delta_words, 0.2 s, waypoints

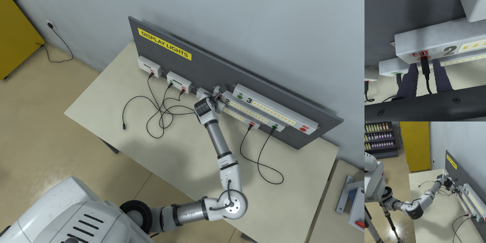R 159 948 532, 36 74 57, 84 0 -53, 27. Base. Camera 1116, -1 91 41, 100 1 0

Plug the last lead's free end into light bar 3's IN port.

R left 3 up 5 near 5 B500500500
